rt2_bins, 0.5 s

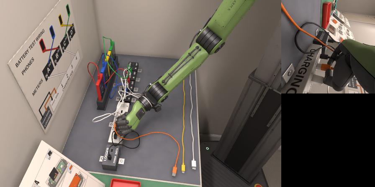R 511 -371 63, 65 -62 -45, 73 68 12, 3, tips 15 34 106, 18 58 109, 7 45 62, -10 44 55. Base. Camera 808 88 824, -47 -50 -73, -72 69 0

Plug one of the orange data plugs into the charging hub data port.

0 128 131 127 114 126 133 255 128 128 128 128 128 128 128 128 128 128 128 128 128 128 128
